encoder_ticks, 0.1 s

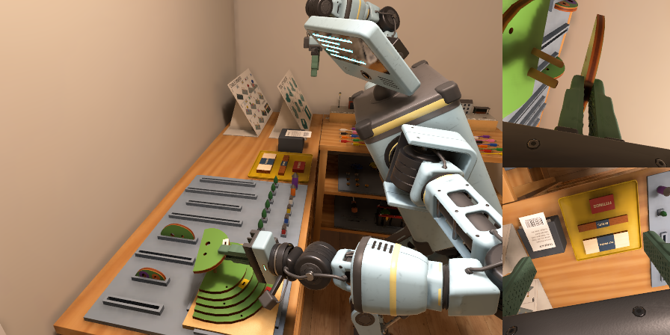R joints 26 142 42 105 149 -98 42, 351 -251 395, 0 0 -100, 0 100 0, 110. L joints 127 110 -110 123 69 -2 -67, 482 486 139, 95 -22 -22, 25 13 96, 7. Torso joints 354. Base. Camera 288 1016 635, 21 -86 -46, -97 -23 -2
2345,3663,2522,3242,3742,937,2528,110,3494,3304,799,3445,2828,2022,1282,7,354,0,0,2048

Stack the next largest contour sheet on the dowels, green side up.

2345,3663,2522,3242,3742,937,2528,110,3355,3295,850,3429,2781,2178,1263,0,354,0,0,2048
